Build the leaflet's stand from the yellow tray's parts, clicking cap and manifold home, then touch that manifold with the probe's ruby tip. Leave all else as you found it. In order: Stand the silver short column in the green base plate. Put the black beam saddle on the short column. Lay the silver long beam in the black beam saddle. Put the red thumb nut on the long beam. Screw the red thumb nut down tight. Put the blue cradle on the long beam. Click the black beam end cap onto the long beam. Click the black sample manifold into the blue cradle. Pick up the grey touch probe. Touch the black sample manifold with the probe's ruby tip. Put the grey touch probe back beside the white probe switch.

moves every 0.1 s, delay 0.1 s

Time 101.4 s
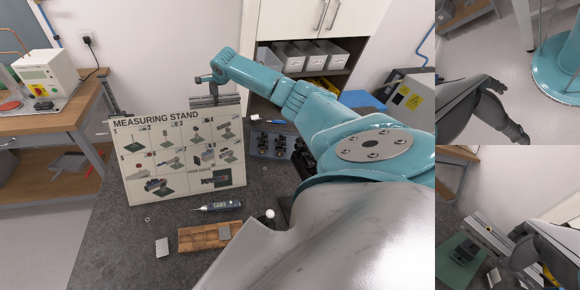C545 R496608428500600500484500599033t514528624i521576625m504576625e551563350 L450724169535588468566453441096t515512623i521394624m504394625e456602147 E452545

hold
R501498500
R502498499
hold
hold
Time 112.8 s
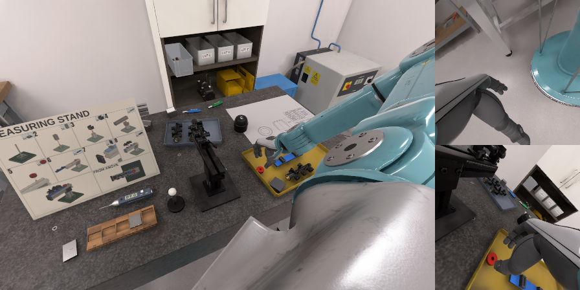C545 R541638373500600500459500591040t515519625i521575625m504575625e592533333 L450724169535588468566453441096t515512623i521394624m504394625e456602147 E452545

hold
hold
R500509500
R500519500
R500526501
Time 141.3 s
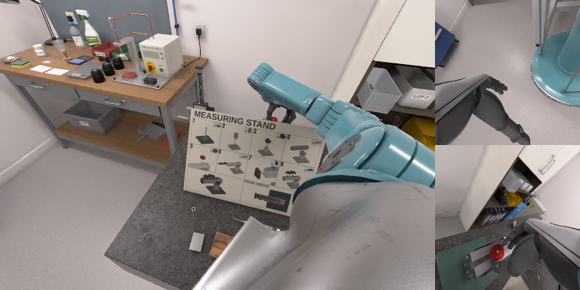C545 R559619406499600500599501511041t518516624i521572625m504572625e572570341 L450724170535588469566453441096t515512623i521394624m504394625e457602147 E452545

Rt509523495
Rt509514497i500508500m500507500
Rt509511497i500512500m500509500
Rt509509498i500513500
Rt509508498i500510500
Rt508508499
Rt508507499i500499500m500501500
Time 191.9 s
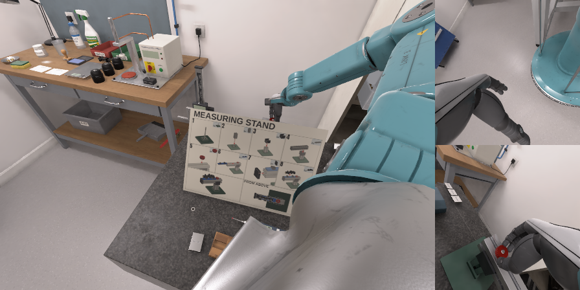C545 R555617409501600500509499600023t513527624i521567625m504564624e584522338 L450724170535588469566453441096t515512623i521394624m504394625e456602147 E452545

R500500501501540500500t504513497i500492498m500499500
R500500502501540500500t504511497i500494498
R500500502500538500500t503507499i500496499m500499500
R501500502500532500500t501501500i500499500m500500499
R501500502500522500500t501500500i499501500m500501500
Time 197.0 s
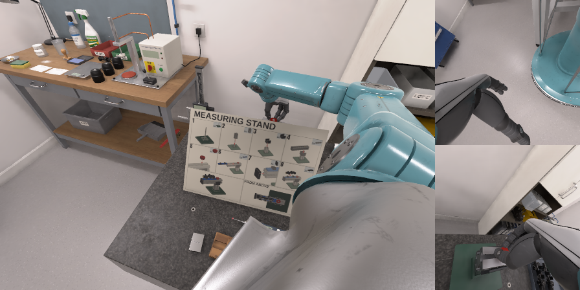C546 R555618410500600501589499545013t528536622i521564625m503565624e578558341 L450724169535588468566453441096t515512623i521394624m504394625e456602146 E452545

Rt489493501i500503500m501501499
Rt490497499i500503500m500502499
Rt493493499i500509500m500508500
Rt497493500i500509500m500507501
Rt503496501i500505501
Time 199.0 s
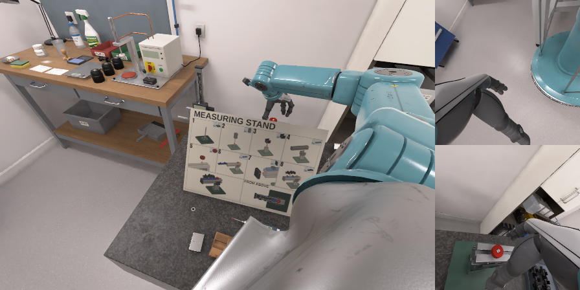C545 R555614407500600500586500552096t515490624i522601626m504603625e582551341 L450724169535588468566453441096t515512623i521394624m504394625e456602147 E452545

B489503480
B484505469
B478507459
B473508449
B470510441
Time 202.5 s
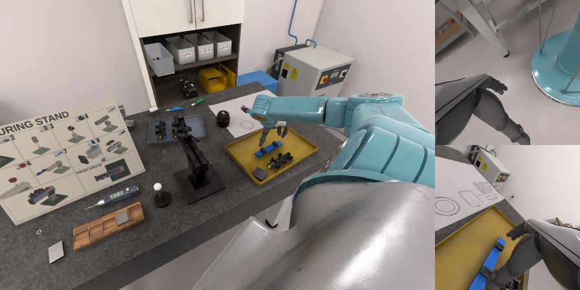C545 R555637401500600500584500554096t515490624i522601626m504603625e581562338 L450724169535588468566453441096t515512623i521394624m504394625e456602147 E452545

R500512501
R500522501500499500500
R500525501
R500521500
R500512500
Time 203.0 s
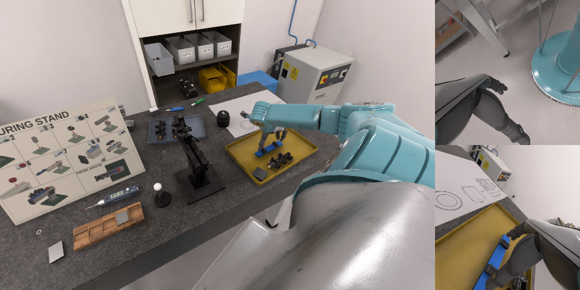C545 R555645402500600500584500554096t515490624i522601626m504603625e579568337 L450724169535588468566453441096t515512623i521394624m504394625e456602147 E452545

R500504500
hold
Rt500506501i500501500m500497500
Rt500508501i500499500m500495500
Rm500495500
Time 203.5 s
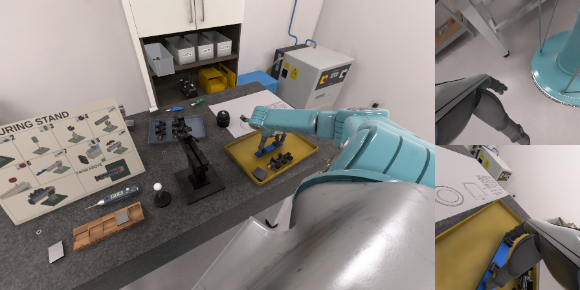C545 R555648402500600500584500555094t515493624i522601626m504602625e578570337 L450724169535588468566453441096t515512623i521394624m504394625e456602147 E452545

Rt500505500i500497500m500495500
Rt500502500i500497499m500495500
Rt500499500i500497499m500495500
Ri500497499m500495500
Ri500495500m500500501
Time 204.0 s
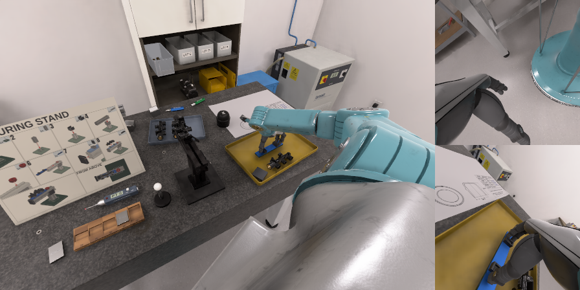C545 R555648402500600500584500555083t515497624i521596625m504595625e578570337 L450724169535588468566453441096t515512623i521394624m504394625e456602147 E452545

Ri500494500m500501500
Ri500493500
Rt500504501i500497501m500498500
Rt500510501i500495501m500496500
Rt500516502i499493501m500494500
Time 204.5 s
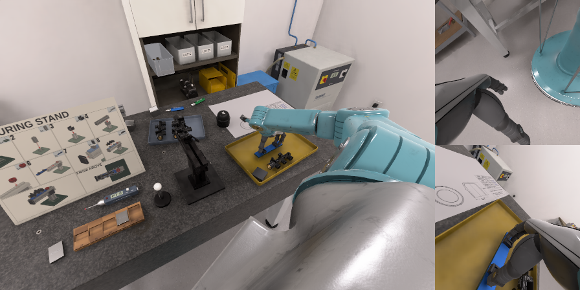C545 R555648402500600500584500555082t515496624i521592625m504594625e578570337 L450724169535588468566453441096t515512623i521394624m504394625e456602147 E452545

Ri499491501
Ri499491500
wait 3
R500489500
R500477500
R500465501500497500500
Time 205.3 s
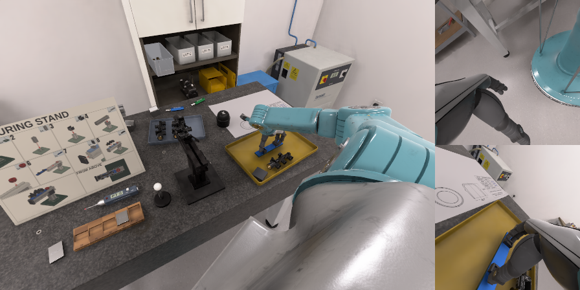C545 R555645402500600500584500554079t515498625i521592625m504593625e578569337 L450724169535588468566453441096t515512623i521394624m504394625e456602147 E452545

R499458501500493500500
R496455505500486500500
R492455509500480500500
R488456512499477500500
R486456515499476500500
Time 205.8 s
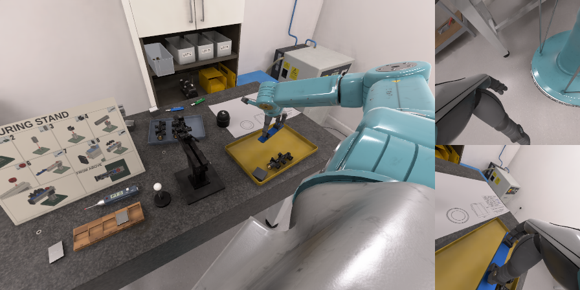C545 R553623404500600500569499572079t515498625i521592625m504593625e584548340 L450724169535588468566453441096t515512623i521394624m504394625e456602147 E452545

R485456516499475500500
R484456518500475501500
R484456519500476501500e500475495
R484456520500477500500e500484496
R483458519500477500500
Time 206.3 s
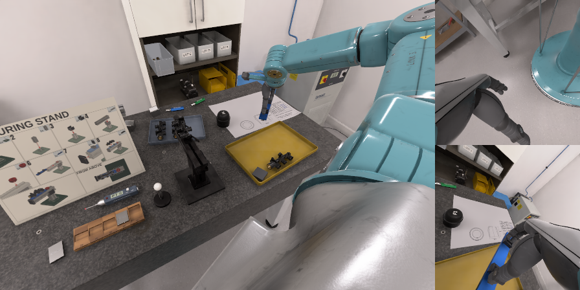C545 R545600414500600499530501595079t515498625i521592625m504593625e583525339 L450724169535588468566453441096t515512623i521394624m504394625e456602147 E452545

R484461518500478500500
R487469515500482500500
R491479510500487500500
R495489505
R498496502500498500500
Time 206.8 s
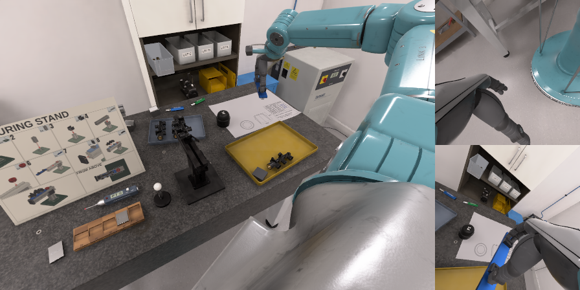C545 R538584421500600499499501600079t515498625i521592625m504593625e582523339 L450724169535588468566453441096t515512623i521394624m504394625e456602147 E452545

R500499500
hold
hold
B501500501
B503498507
B508494517
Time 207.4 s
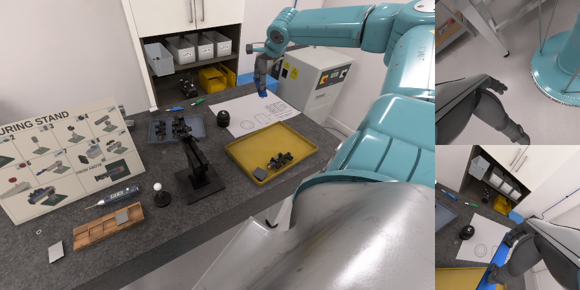C545 R538584421500600499498501600079t515498625i521592625m504593625e582523339 L450724169535588468566453441096t515512623i521394624m504394625e456602147 E452545

B513489530
B519485542
B523482552
B527479560
B530477567
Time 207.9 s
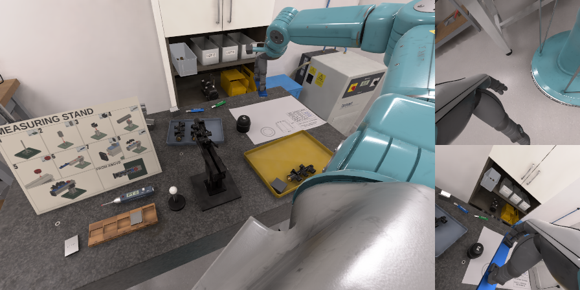C545 R538584421500600499498501600079t515498625i521592625m504593625e582523339 L450724169535588469566453441096t515512623i521394624m504394625e456602147 E452545

B533476572
B534475574
B534475575
B533476573
B531477569
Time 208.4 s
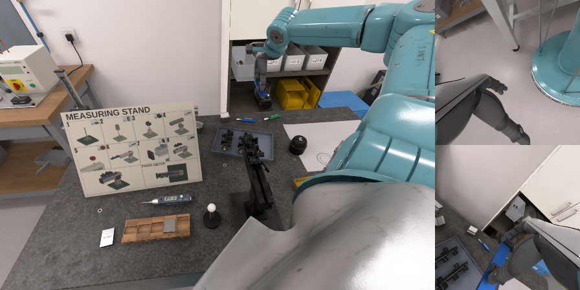C545 R538584421501600499498501600079t515498625i521592625m504593625e582523339 L450723169535588468566453441096t515512623i521394624m504394625e456602146 E452545

B528479563
B525481556
B521484546
B516488535
B510492524
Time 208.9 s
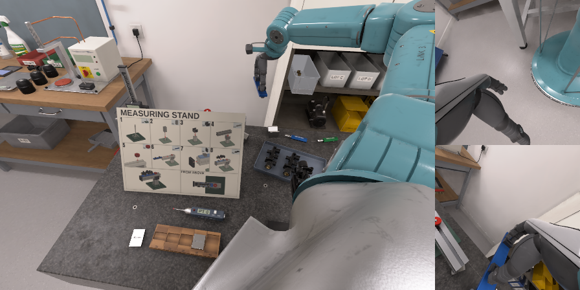C546 R538584421501600499499501600079t515498625i521592625m504593625e582523339 L450723169535588468566453441096t515512623i521394624m504394625e456602146 E452545

B504496512
hold
hold
hold
hold
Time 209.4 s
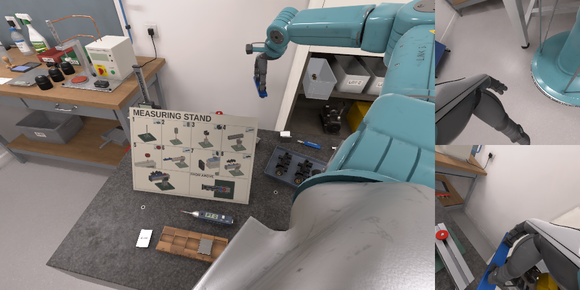C545 R538584421500600499498501600079t515498625i521592625m504593625e582523339 L450724169535588468566453441096t515512623i521394624m504394625e456602147 E452545

hold
hold
R506503495500494500500
R512507490500487500500
R518511486500481500500
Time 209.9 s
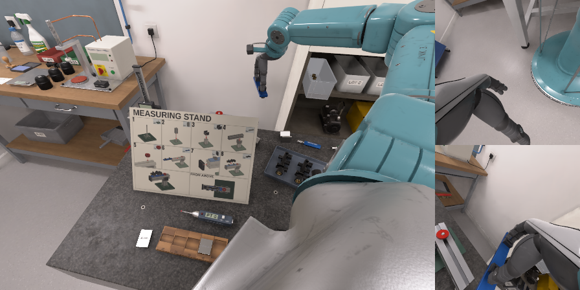C545 R539584421501600499495501600079t515498625i521592625m504593625e583524339 L450724169535588468566453441096t515512623i521394624m504394625e457602147 E452545

R522513484500478500500
R523515483499477500500
R523516483499476500500
R522517484500476500500
R520519484500476500500
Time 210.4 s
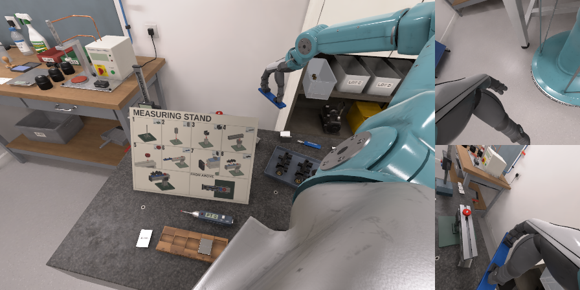C545 R548591413501600499461501592079t515498625i521592625m504593625e591520331 L450724169535588468566453441096t515512623i521394624m504394625e456602147 E452545

R518521484499476499500t501513501i501491501m499496500
R516522485499476499500
R513523487500476500500
R510525489500475500500
R505527492500475500500
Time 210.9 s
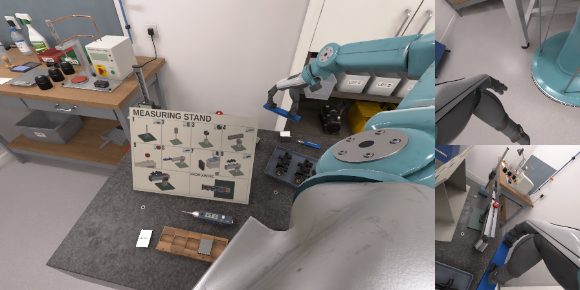C545 R558602405501600499426501567079t515498625i522592625m503593625e596529328 L450724169535588469566453441096t515512623i521394624m504394625e456602147 E452545

R500527495500477500500
R496523498500481499500
R495516499500486499500
R497508500500492500500
R499502500
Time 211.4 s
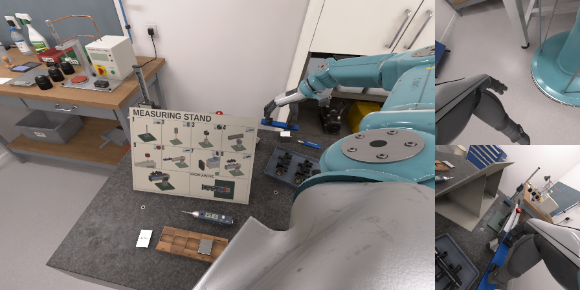C545 R559615402501600500405501531079t515498625i522592626m503593625e591538334 L450724169535588468566453441096t515512623i521394624m504394625e456602146 E452545

hold
hold
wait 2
R501500500
hold
hold
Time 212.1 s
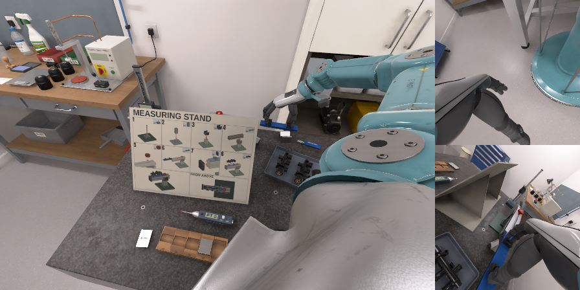C545 R558616402501600500404501529079t515498625i522592626m503593625e590539335 L450724169535588468566453441096t515512623i521394624m504394625e456602147 E452545

hold
R495498501
R491497502500500501500
R491499502t500512501i499490500m501496500
R494501501
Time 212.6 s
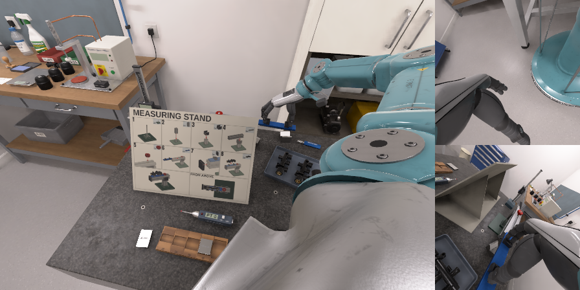C545 R556616403500600500404500529079t515498625i522592626m503593625e590539335 L450724169535588468566453441096t515512623i521394624m504394625e456602147 E452545

R495501501
R496500501
R497500501
hold
hold
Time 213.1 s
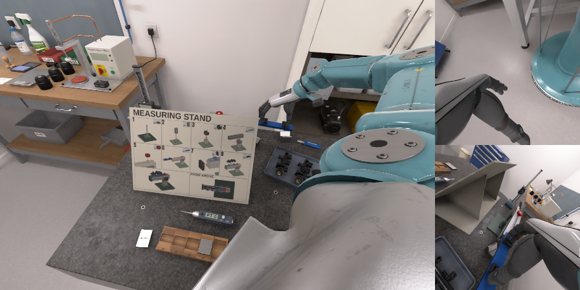C545 R554616403500600500404500529079t515497625i521591625m504592625e589540336 L450724169535588468566453441096t515512623i521394624m504394625e456602147 E452545

hold
R489499503
R478499506
R470500509
R468500510
R466500510
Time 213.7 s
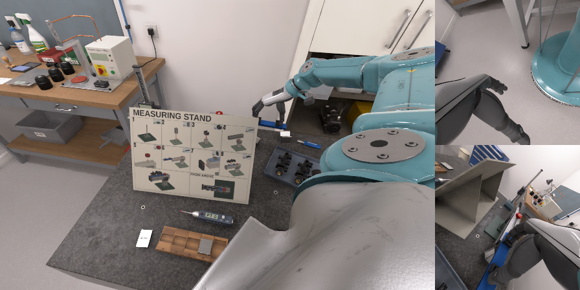C545 R548616405500600500404500529079t515497625i521591625m504592625e586541338 L450724169535588468566453441096t515512623i521394624m504394625e456602147 E452545

R466500510
R466500510
R467500510
R473500508
R480500506
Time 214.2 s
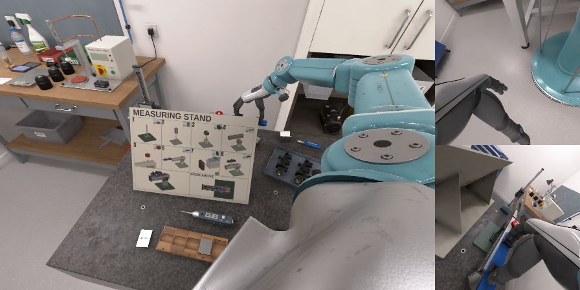C545 R529616411500600499404500529079t515497625i521591625m504592625e577546344 L450724169535588468566453441096t515512623i521394624m504394625e456602147 E452545

R485500504
R488500503
R493500502
hold
hold
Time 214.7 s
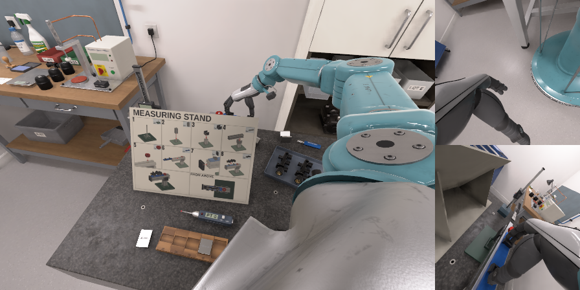C545 R521616413500600500404500529079t515497625i521591625m504592625e572548347 L450724169535588468566453441096t515512623i521394624m504394625e456602147 E452545

hold
Rt500507501i500496500m500498500
Rt500499500i500499500m500499500
Ri500501500m500501500
R500500500t500498500i500501500m500502500
Rt500498500i500502500m500503500
Rt500498500i500503500m500503500
Rt500494499i500508501m500509500
Rt500496499
Rt500498500i500506500
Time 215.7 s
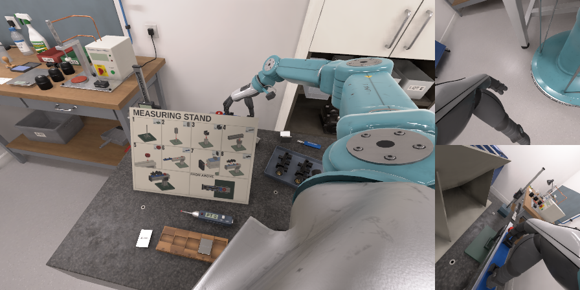C545 R521616413500600500404500529090t515492624i521597625m504597626e572548347 L450724169535588468566453441096t515512623i521394624m504394625e456602147 E452545

hold
R500493500
R500481500
R500477494500503500500t500505501i500495500m500495500
R500482482500509500500t500511501i500489500m500489500
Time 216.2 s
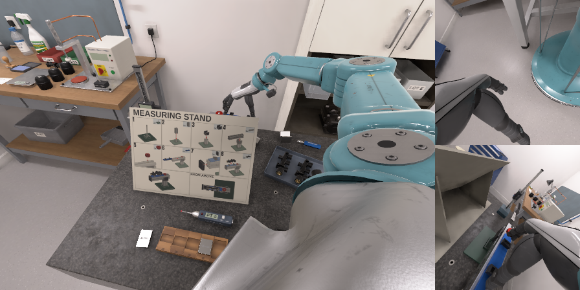C545 R521614413500600500404500529096t515491624i522603625m504603625e573547347 L450724169535588468566453441096t515512623i521394624m504394625e456602147 E452545

R501496470500514500500t500513500i500488500m500488500
R501512461500517500500t500510500i500489500m500488500
R500520462500515500500t500509500i500496500m500495500
R499517471500511501500t500505500i500496500m500495500
R499510483499506501500t500504500i500497500m500496500
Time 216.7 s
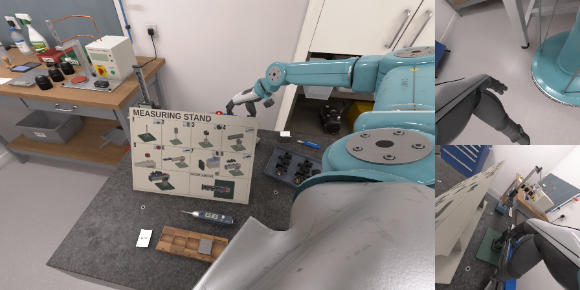C545 R521612400501600500413501548070t515504625i521588626m504589625e587540338 L450724169535588468566453441096t515512623i521394624m504394625e456602147 E452545

R499505492499503500500i500498500m500498500
Rt500500499i500499500m500498500
Rt500502500i500498500
Rt500507500i500495500m500496500
Rt500501500i500499500m500499500 B498501497
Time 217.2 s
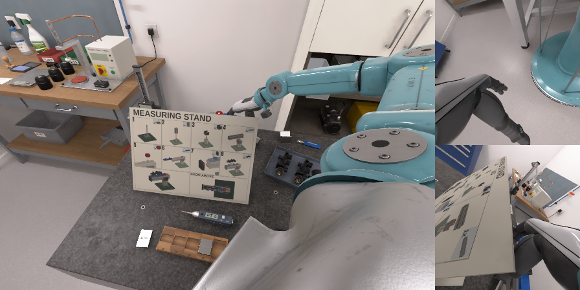C545 R521616394501600500417500556062t515509624i521585626m504585626e589539336 L450724169535588468566453441096t515512623i521394624m504394625e456602147 E452545

Rt500499500 B493503489
B487505476
B480508464
B474510454
R501499499 B469513444
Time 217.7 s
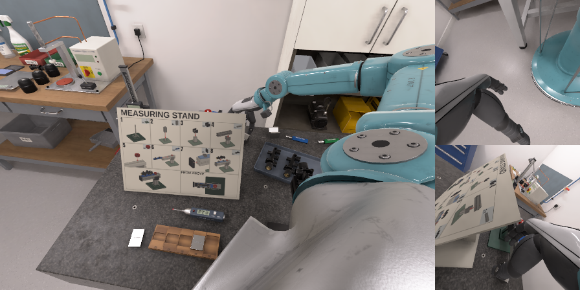C545 R521616394501600500417501556059t515510624i521584626m504584626e592539333 L450724169535588468566453441096t515512623i521394624m504394625e456602146 E452545

B465515436
B462517431
B460517427
B459518425
B459518426
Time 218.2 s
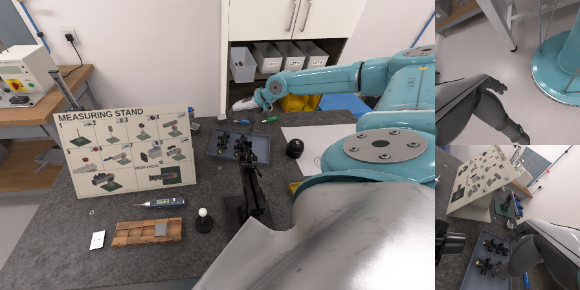C545 R521616394500600500417500556059t515510624i521584626m504584626e589539336 L450724169535588468566453441096t515512623i521394624m504394625e456602147 E452545

B461517429
B463516433
B467515439
B471512447
B477509457
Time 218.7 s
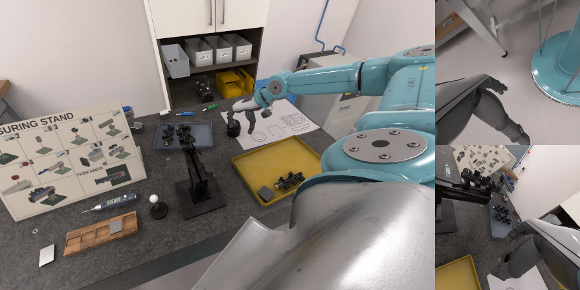C545 R521616394500600500417500555059t515510624i521584626m504584626e589539336 L450724169535588469566453441096t515512623i521394624m504394625e456602147 E452545

B483507469
B489504481
B496502492
hold
hold
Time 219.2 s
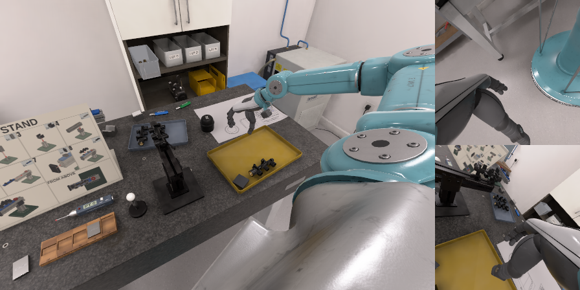C545 R521616394500600500417500555059t515510624i521584626m504584626e589539337 L450724170535588469566453441096t515512623i521394624m504394625e456602147 E452545

hold
hold
R498506488
R496515477500501500500
R495523465500502500500
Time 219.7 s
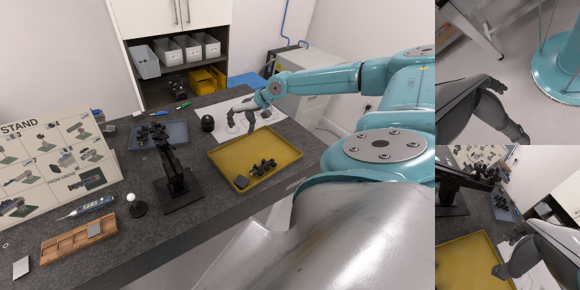C545 R520617392501600500417501555059t515510624i521584626m504584626e589539336 L450724169535588468566453441096t515512623i521394624m504394625e456602147 E452545

R494528457500503500500
R493531454500503500500
R492531457
R494527467500502500500
R496522478500502500500
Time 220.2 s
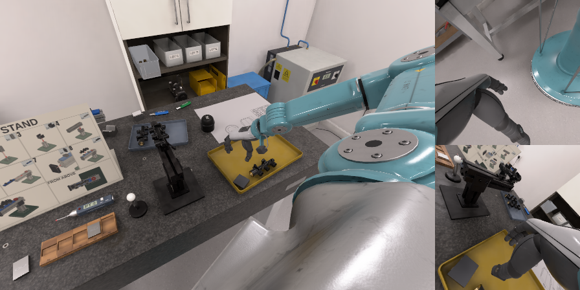C545 R517631371501600500419501559059t515510624i521584626m504584626e590539335 L450724169535588468566453441096t515512623i521394624m504394625e456602147 E452545

R498513489
hold
hold
hold
hold
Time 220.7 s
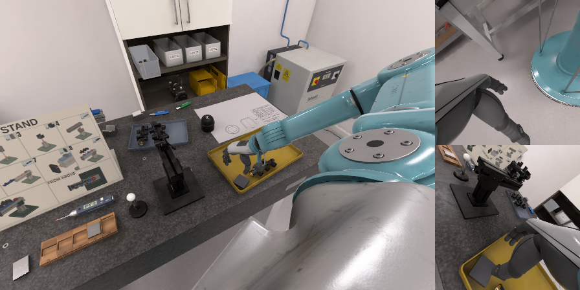C545 R516637365501600500420501560059t515510624i521584626m504584626e589542336 L450724169535588468566453441096t515512623i521394624m504394625e456602147 E452545

hold
R500500502
hold
hold
hold
R499508500500500501500
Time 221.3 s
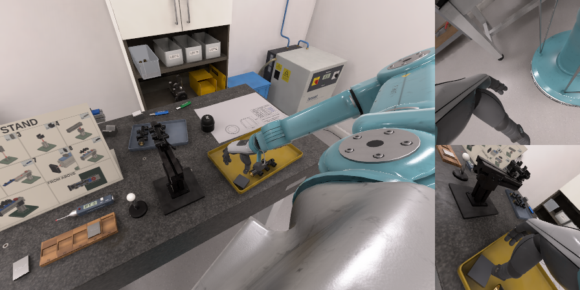C545 R516637365501600500420501560059t515510624i521584626m504584626e589542336 L450724169535588468566453441096t515512623i521394624m504394625e456602147 E452545

R498517500
R498522500
R500522500
R501519500
R500515500
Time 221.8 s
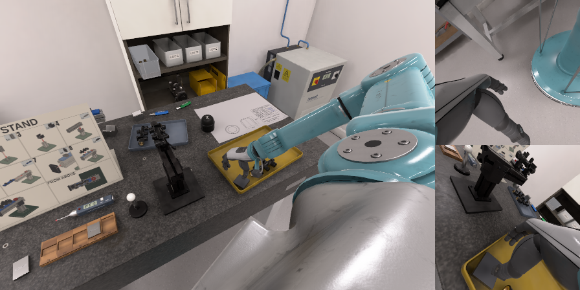C545 R516647365500600500420500560059t515510624i521584626m504584626e585546339 L450724169535588468566453441096t515512623i521394624m504394625e456602147 E452545

R499508500
hold
hold
hold
hold
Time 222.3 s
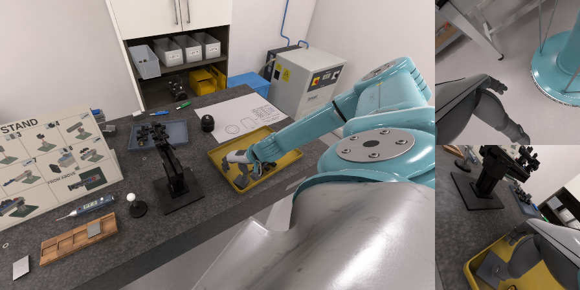C545 R516649365500600500420500560060t515509624i521584626m504584626e583548340 L450724169535588468566453441096t515512623i521394624m504394625e456602147 E452545

hold
R499501503
R497501508
R495500513
R493500515
R494500512t499503500
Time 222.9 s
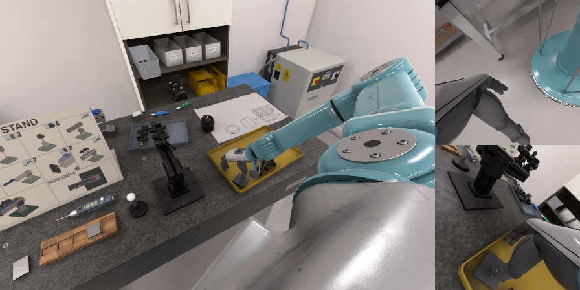C545 R515649368500600500420501560062t516507624i521584626m504584626e582548341 L450724170535588469566453441096t515512623i521394624m504394625e456602147 E452545

hold
Rt499504500
Rt499504500
hold
hold
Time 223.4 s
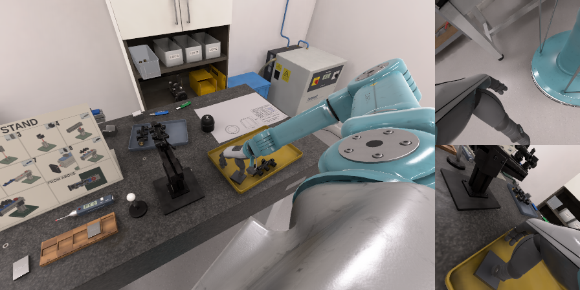C545 R513649371500600500420500560060t515509624i521584626m504584626e581549342 L450724169535588468566453441096t515512623i521394624m504394625e456602147 E452545

R500492500t500502500
R501485499
R506481494t500499500
R511482489500499500500
R512487488t500498500
